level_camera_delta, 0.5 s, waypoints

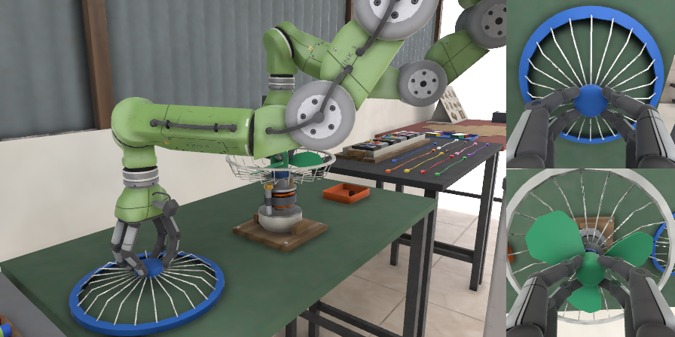R 60 182 912, -3 100 1, -67 -1 -74, 19, tips 19 -17 145, 18 18 145, -18 17 146, -18 -18 145. L -197 330 651, 0 100 1, -67 0 -74, 31, tips 19 23 145, 18 -24 146, -18 -22 145, -18 23 146. Base. Camera 1143, 0 23 97, 100 1 0

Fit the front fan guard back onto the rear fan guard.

R503506500500500499485t500519491i500473486m500473485r500526486 L500485502500500500485t499459476i500554461m500554461r500447462 B500500500
